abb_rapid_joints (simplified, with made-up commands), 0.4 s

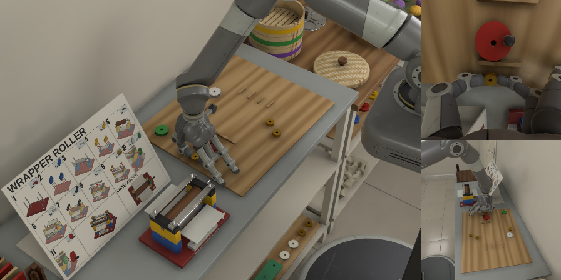R joints 0 64 23 90 -49 39 -135, 617 172 11, 0 0 -100, -98 18 0, 21, tips 0 -24 158, 30 125 157, 0 20 160, -30 122 160. Torso joints 912. Base. Camera -48 1265 1397, 34 -61 -71, -88 -47 -2
MoveAbsJ [-0.4,63.8,22.8,90.1,-48.6,39.4,-135.4], v10, fine, tool0;
g_MoveTo 21.4;
Set_thumb [0.0,-24.5,158.0];
Set_index [30.3,125.0,156.8];
Set_middle [0.0,20.2,160.0];
Set_ring [-30.3,121.6,159.8];
Set_torso [912.2];
Set_base [0.0,0.0,0.0];

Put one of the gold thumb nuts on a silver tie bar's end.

MoveAbsJ [-0.2,63.3,23.1,90.5,-48.5,39.9,-135.7], v10, fine, tool0;
g_MoveTo 4.4;
Set_thumb [0.0,-17.4,154.9];
Set_index [30.3,113.9,165.3];
Set_middle [0.0,9.9,154.6];
Set_ring [-30.3,111.8,167.6];
